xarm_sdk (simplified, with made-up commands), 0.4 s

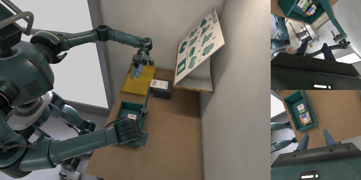R 607 -148 1033, 2 42 -91, 99 -16 -5, 50. L 533 188 1057, -16 -89 -43, 59 -44 68, 49. Base. Camera 677 -464 1637, -15 68 -72, 98 21 0
right.set_servo_cartesian([607.4, -147.9, 1032.8, -177.0, -25.0, 79.6])
right.set_gripper_position(389)
left.set_servo_cartesian([533.3, 188.4, 1057.1, 122.5, 36.6, 10.5])
left.set_gripper_position(380)
base.move(0.0, 0.0, 0.0)

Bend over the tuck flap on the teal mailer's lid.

right.set_servo_cartesian([607.7, -147.9, 1032.8, -177.2, -25.0, 79.6])
left.set_servo_cartesian([593.8, 183.3, 1069.4, 131.4, 76.9, 38.5])
base.move(0.1, -0.1, 0.0)
